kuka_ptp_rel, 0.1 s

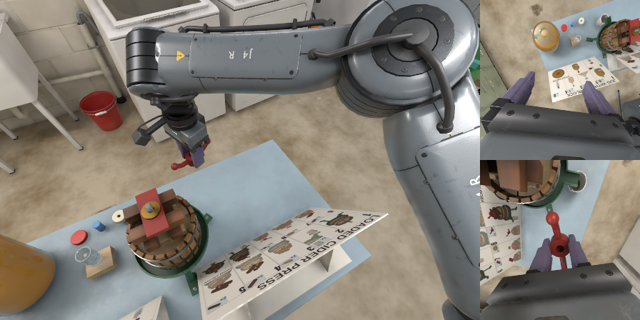R joints 122 8 -125 73 -72 39 -139, 579 -93 271, 0 0 -100, 94 35 0, 34. L joints 168 6 134 78 78 73 4, 434 442 563, 18 -11 -98, -48 -88 1, 94. Torso joints 641. Base. Head -29 53. Camera 225 -35 706, 53 -29 -80, -48 -88 0

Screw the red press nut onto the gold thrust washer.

R: PTP_REL {A1 2.01, A2 -0.85, A3 0.92, A4 1.30, A5 -0.34, A6 1.48, A7 0.97}
R: GRIP(0.1)
